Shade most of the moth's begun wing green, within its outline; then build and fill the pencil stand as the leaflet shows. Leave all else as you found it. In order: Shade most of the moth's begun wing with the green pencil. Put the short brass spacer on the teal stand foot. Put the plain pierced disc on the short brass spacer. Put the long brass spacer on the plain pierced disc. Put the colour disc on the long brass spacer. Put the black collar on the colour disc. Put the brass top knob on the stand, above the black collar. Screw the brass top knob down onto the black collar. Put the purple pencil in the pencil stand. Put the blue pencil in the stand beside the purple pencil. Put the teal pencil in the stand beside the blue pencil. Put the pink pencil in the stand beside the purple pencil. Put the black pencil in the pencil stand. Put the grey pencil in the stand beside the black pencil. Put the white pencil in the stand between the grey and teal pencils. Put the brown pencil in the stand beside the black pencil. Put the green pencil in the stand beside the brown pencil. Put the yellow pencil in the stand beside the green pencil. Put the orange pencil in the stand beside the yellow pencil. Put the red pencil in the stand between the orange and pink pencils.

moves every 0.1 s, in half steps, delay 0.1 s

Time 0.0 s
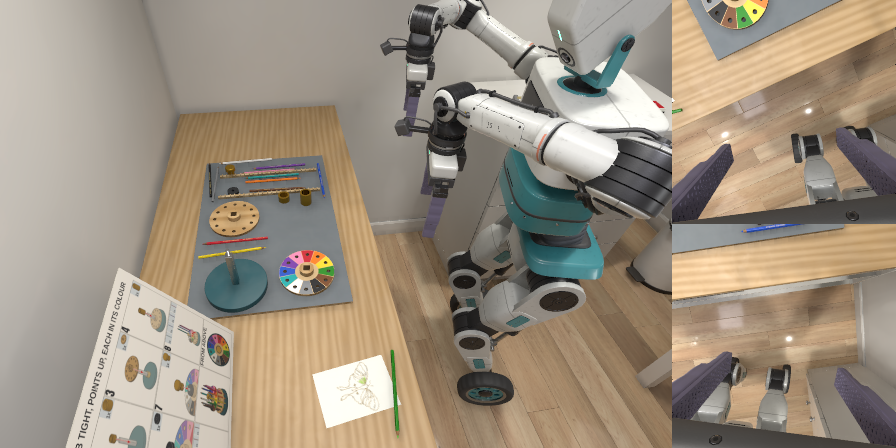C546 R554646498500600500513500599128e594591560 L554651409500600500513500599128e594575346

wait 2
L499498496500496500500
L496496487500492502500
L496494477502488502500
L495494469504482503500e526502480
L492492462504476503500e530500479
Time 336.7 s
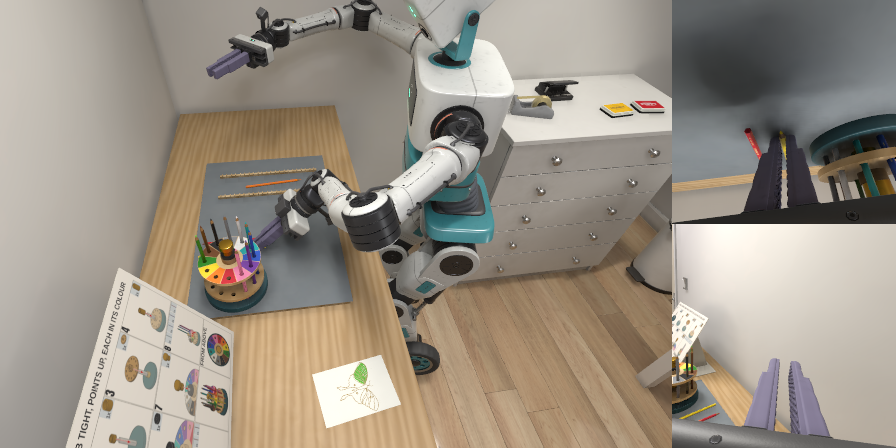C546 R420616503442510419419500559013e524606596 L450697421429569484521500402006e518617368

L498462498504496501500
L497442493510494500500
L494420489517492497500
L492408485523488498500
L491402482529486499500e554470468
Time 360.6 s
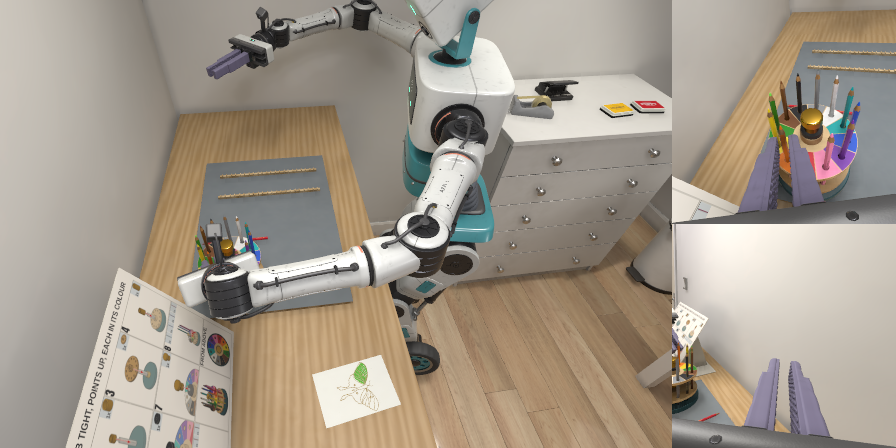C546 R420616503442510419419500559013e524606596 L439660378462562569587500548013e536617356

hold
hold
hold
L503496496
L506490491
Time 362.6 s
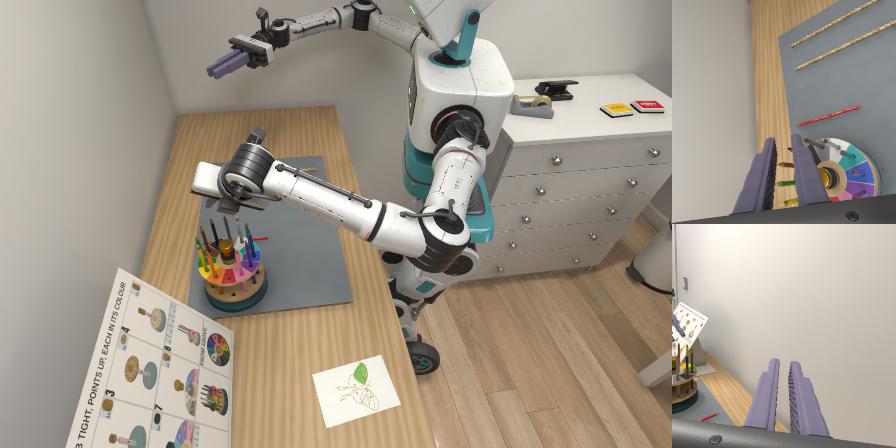C546 R420616503442510419419500559013e524606596 L440640402455574551588545514019e541611354

L493512539473520514500
L492512537473520516500
L494512537471520515500
L494512536471520514500
L494510536471520514500
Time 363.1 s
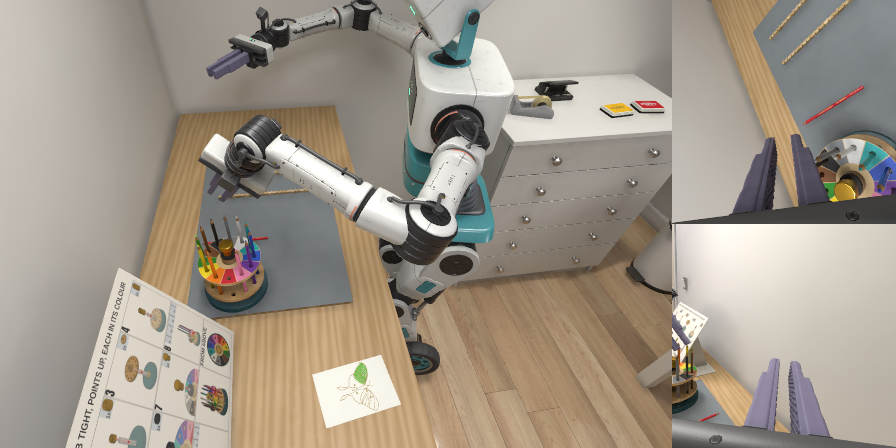C546 R420616503442510419419500559013e524606596 L438643414452579538579558481019e536610356

L495514532472522512500
L495514528472522510500
L496516526470522509500
L496516526470522509500
L496516526472522508500e477484518
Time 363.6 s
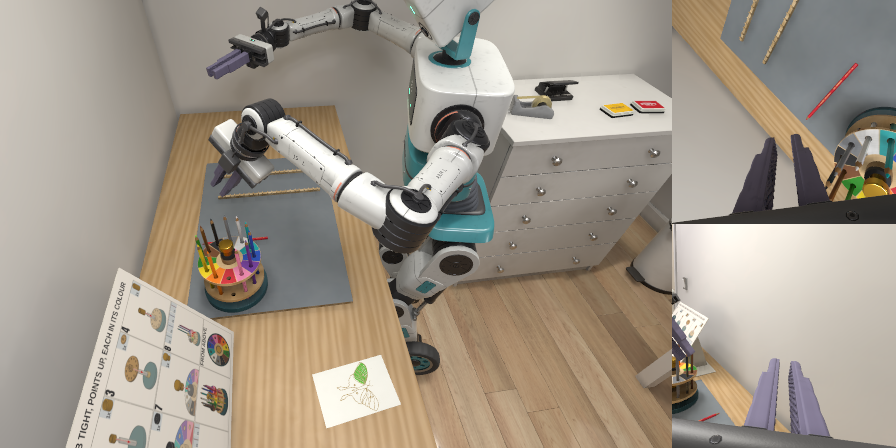C546 R420616503442510419419500559013e524606596 L437646423450582526566556449019e529607361

L496516526470520507500
L496522524470522509500
L497534518470522507500
L496552510471522505500
L495568505471522503500
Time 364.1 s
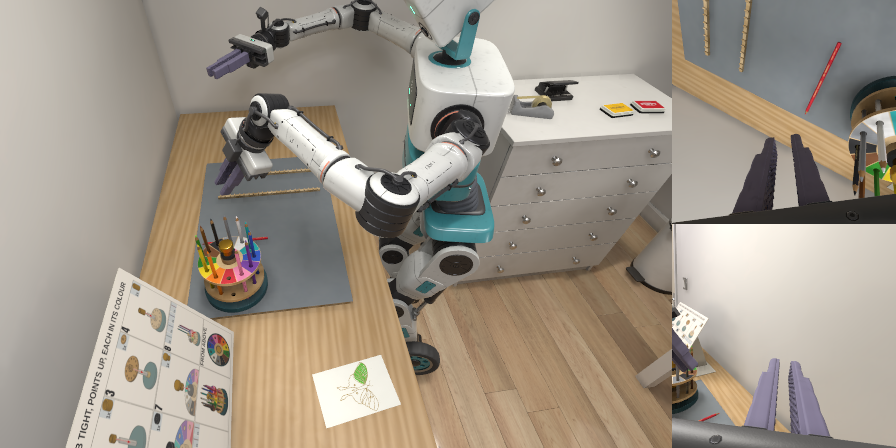C546 R420616503442510419419500559013e524606596 L436653429447584513548542423019e522605366

L496582501471522501500
L496588499469522501500e477512518
L496590497469524501500
L496588497471522501500
L496580497473520502500
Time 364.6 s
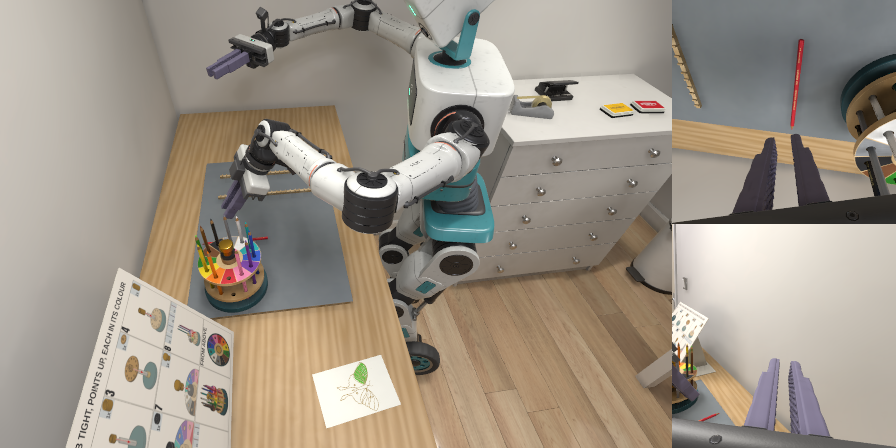C546 R420616503442510419419500559013e524606596 L435672430448585501531520407019e516608371

L496568497478518500500
L496548497484512501500
L500530498490506500500
L500512500
L500502500
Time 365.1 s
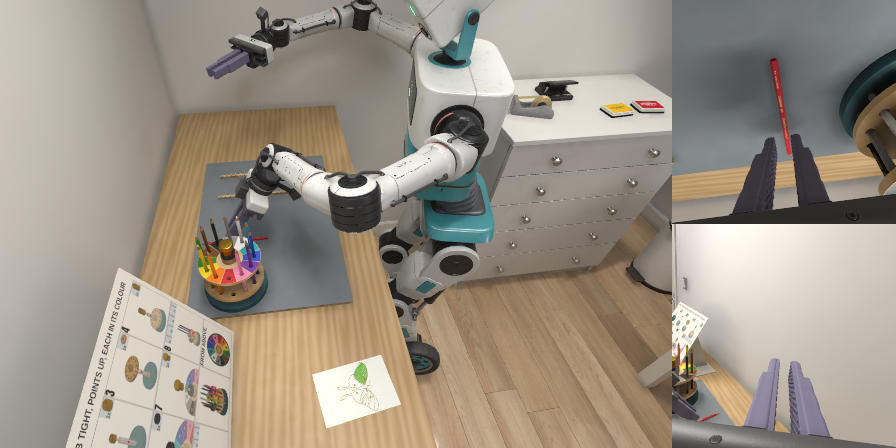C546 R420616503442510419419500559013e524606596 L434691429446584491515500401019e511613375

hold
hold
L498504500
L498510498
L499520496
L497524495502500502500
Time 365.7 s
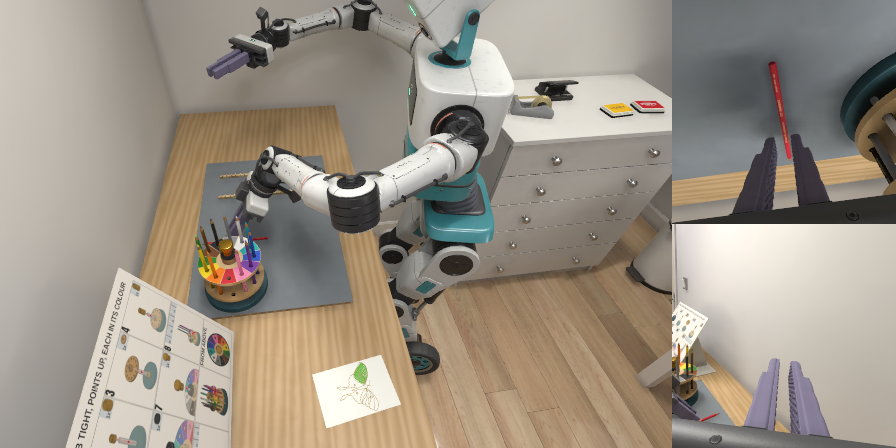C546 R420616503442510419419500559013e524606596 L433693429446584491515500401019e510614375

L498522498
L500516498
L500508500
L500504500
hold
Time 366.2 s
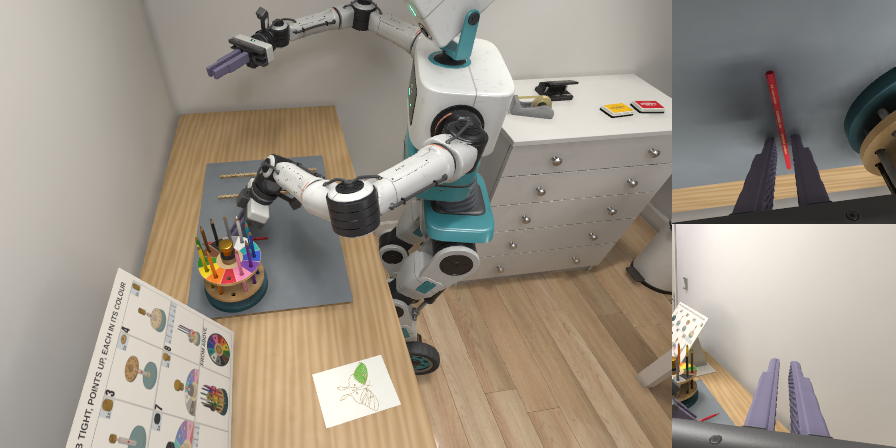C546 R420616503442510419419500559013e524606596 L433697428446584492515500401019e510616375

L500500500500500500481
hold
hold
hold
hold
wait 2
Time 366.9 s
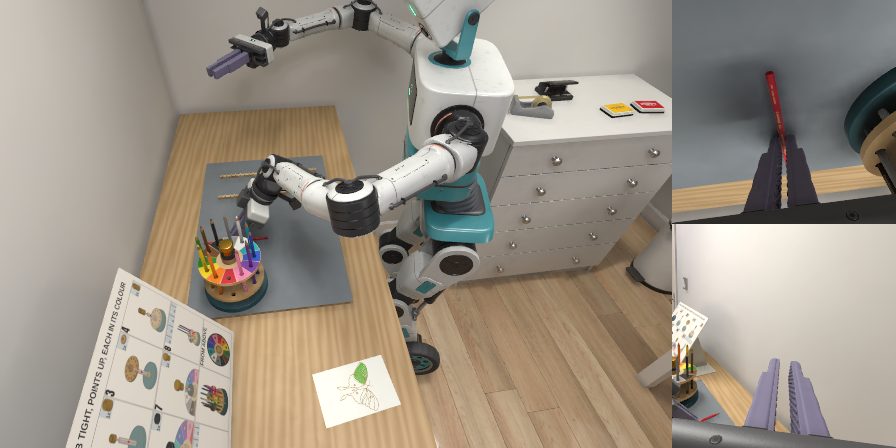C546 R420616503442510419419500559013e524606596 L433697428446584492515500401007e510616375

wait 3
L500492500
L504484503e502484498
L516478511
L533476524
L553480537
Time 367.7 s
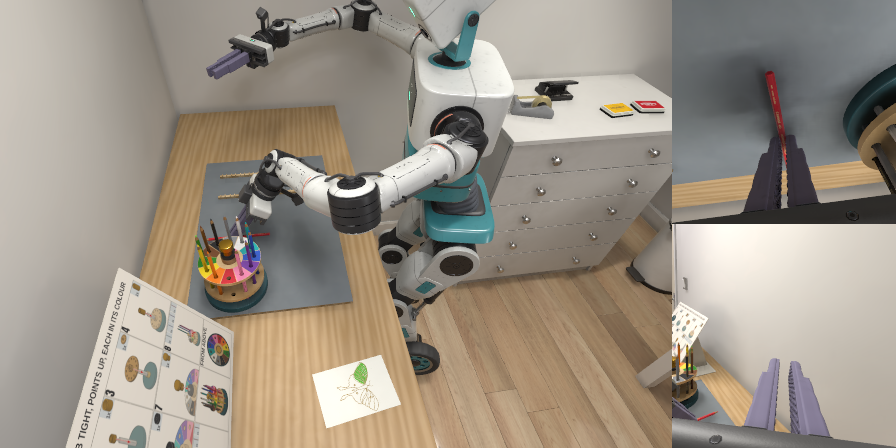C546 R420616503442510419419500559013e524606596 L436694430445583492515500401007e511614375

L571490550
L582496558
L585502561
L587506563500502498500
L587508561
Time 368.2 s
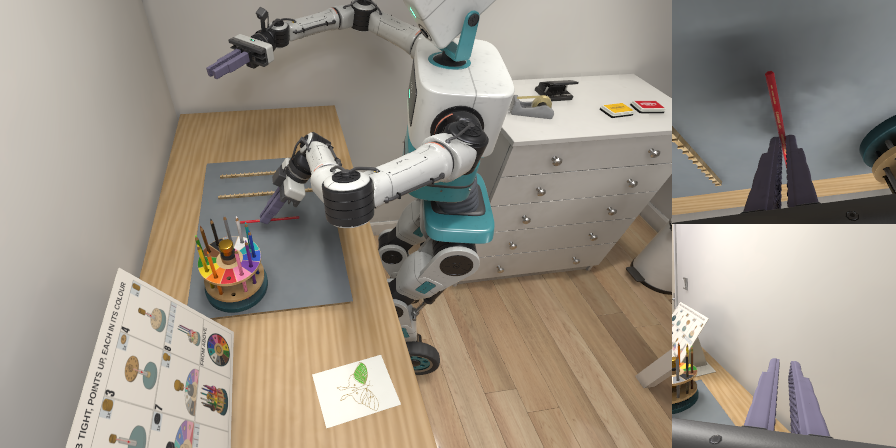C546 R420616503442510419419500559013e524606596 L456692444445583492515501401007e508613378

L576510553
L563514545
L543518532
L525518518
L511514508
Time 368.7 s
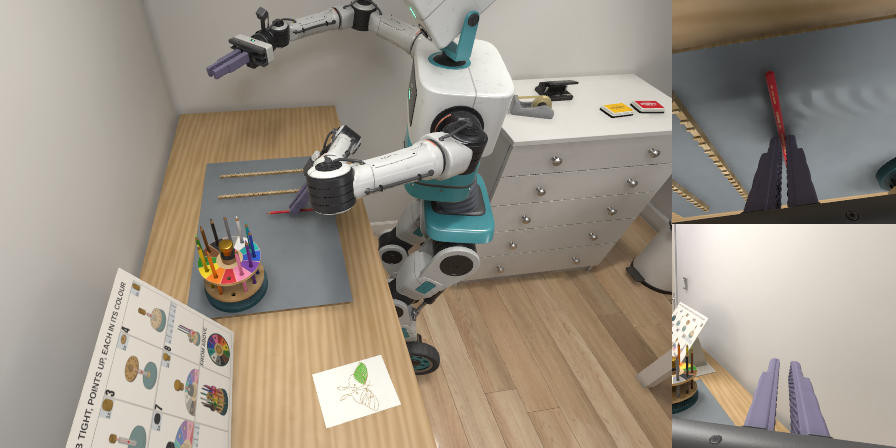C546 R420616503442510419419500559013e524606596 L473695456446584492514500401007e501617390

L502510500498500500510
hold
L500502500500500500500
hold
hold
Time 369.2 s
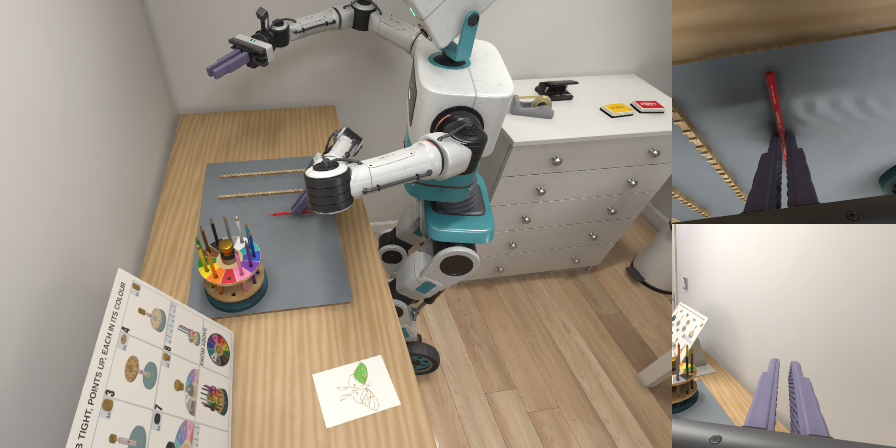C546 R420616503442510419419500559013e524606596 L474697457446584492514500401016e500618391

hold
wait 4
L500494500e500490502
L500486500
L500476500500496500500
L498470498500492498500
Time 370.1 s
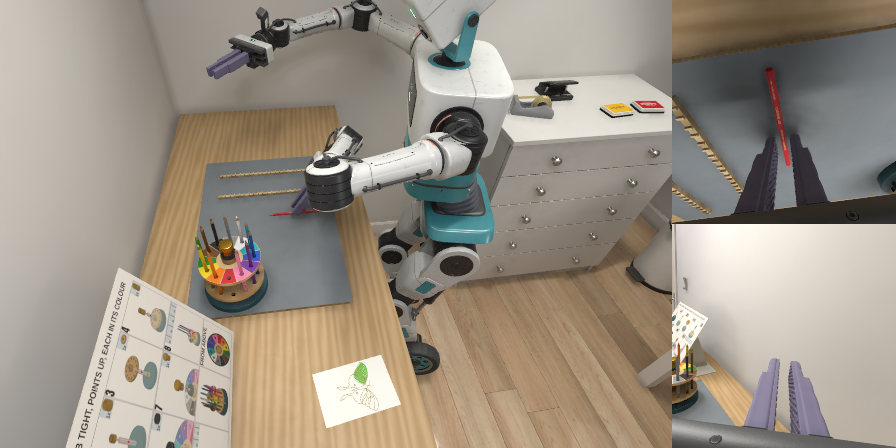C546 R420616503442510419419500559013e524606596 L474695457446584492515500401017e500617391

L498474498500484498500
L497480495500476498503
L495490495502468498500
L495498495502464498500
L495502495501462496500
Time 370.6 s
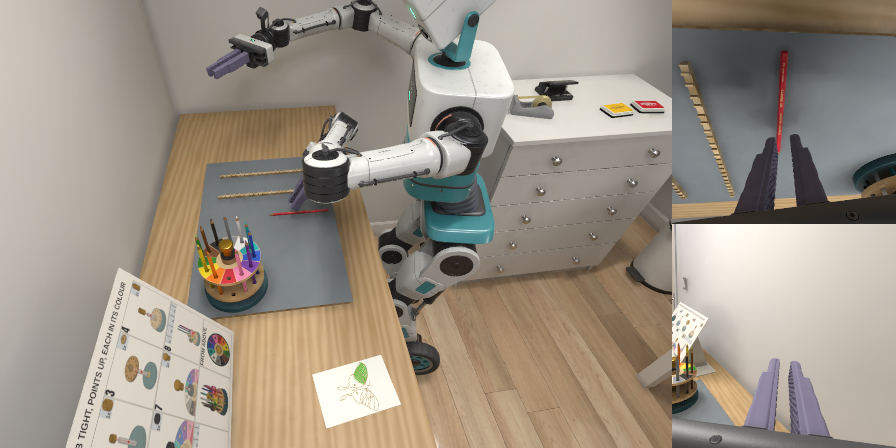C546 R420616503442510419419500559013e524606596 L473690456450585482536501407020e498614395

L495502493501462496500
L497502493500464498500
L497500493502464498500
L497500495502462498500e492494523
L499502496500462498500e491480527
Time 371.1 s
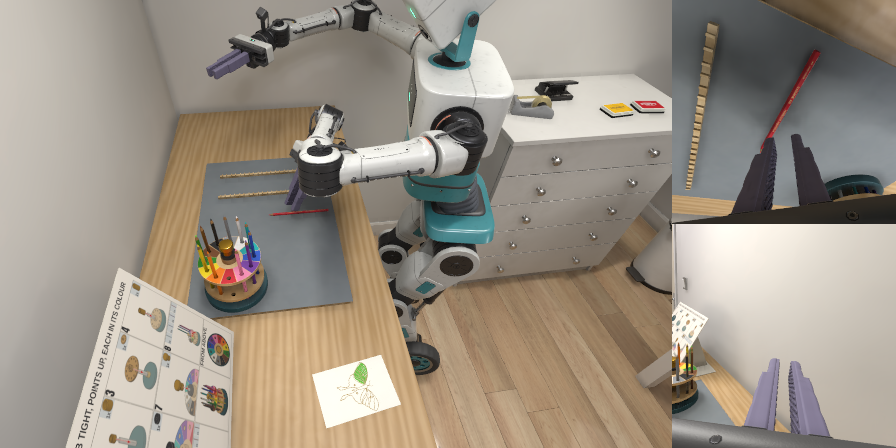C546 R420616503442510419419500559013e524606596 L472690454462586467566501425020e495617402

L498502498500464498500
L496502497502464498500e496484524
L497500495504464499500e497480518
L498498498504464499500
L498500498504462499500
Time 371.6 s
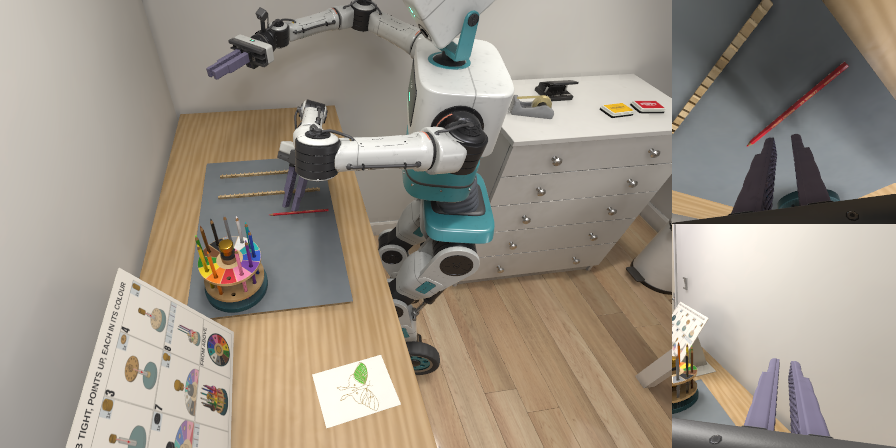C546 R420616503442510419419500559013e524606596 L471690453477588458588500453020e494613409

L498504498502462498500e498500512
L496502497502464498500e499482516
L498500500502464500500
L498498500504462501500
L498500500504462499500e499500504
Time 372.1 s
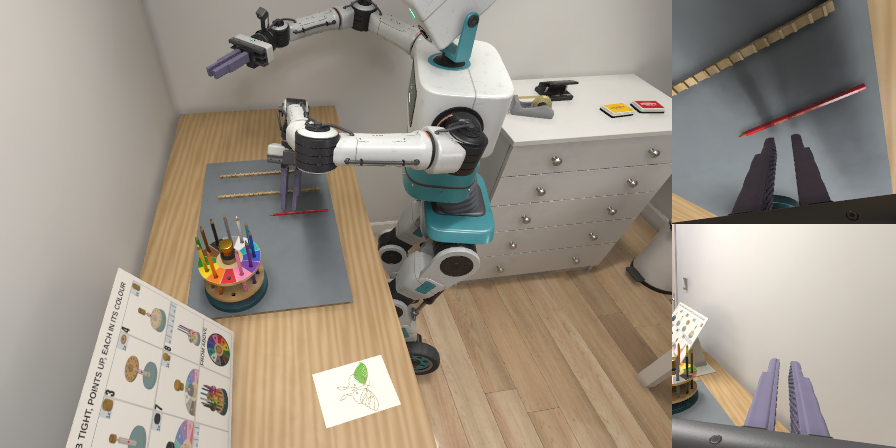C546 R420616503442510419419500559013e524606596 L471690453494589455599500487020e493611412

L496502497502464498500
L498502500502464500500
L498502502504464501500
L498500500504464501500
L496500499502462502500
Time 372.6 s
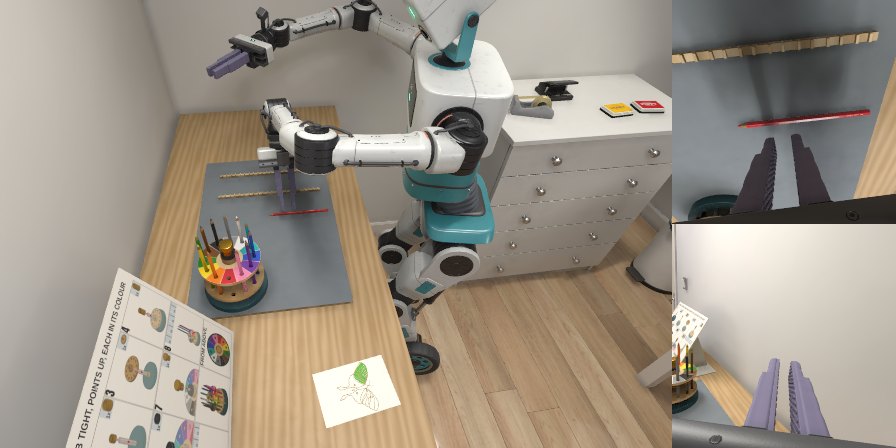C546 R420616503442510419419500559013e524606596 L470691453510591459597500522020e493613413

L496502501502462502500
L498502502504464503500
L496500501504464503500
L496500501504464501500
L497502504502462500500
